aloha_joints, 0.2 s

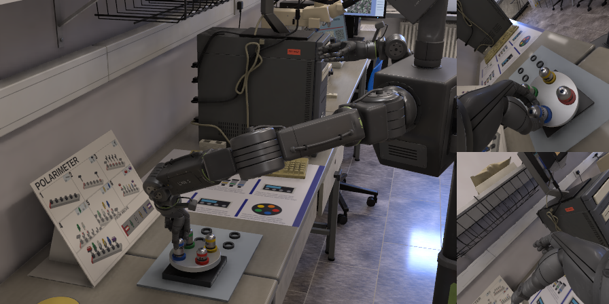R joints 7 43 33 139 70 -68 91, 442 -272 471, 48 86 -15, 87 -49 -6, 81, tips 13 -10 103, 18 89 104, 3 90 105, -11 90 102, -24 88 86. L joints 80 66 -108 73 123 -55 -80, 488 413 101, -6 19 -98, -30 93 19, 20, tips 13 -23 104, 20 -55 105, 6 -56 105, -8 -36 47, -18 -35 42. Torso joints 779. Base. Camera -402 1450 871, 54 -76 -36, -81 -58 0
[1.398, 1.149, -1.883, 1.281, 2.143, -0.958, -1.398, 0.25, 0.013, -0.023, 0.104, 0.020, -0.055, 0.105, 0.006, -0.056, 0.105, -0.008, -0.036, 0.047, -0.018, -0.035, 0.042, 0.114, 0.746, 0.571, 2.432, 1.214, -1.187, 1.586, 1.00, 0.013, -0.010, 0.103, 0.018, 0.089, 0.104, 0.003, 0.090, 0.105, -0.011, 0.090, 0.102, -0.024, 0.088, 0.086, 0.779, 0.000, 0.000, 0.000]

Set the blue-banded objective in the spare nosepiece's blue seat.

[1.375, 1.012, -1.858, 1.088, 2.158, -1.270, -1.992, 0.06, 0.014, -0.037, 0.100, 0.019, -0.047, 0.103, 0.005, -0.049, 0.103, -0.009, -0.036, 0.047, -0.018, -0.035, 0.042, 0.115, 0.746, 0.569, 2.431, 1.213, -1.186, 1.586, 1.00, 0.013, -0.010, 0.103, 0.018, 0.089, 0.104, 0.003, 0.090, 0.105, -0.011, 0.090, 0.102, -0.024, 0.088, 0.086, 0.779, 0.000, 0.000, 0.000]
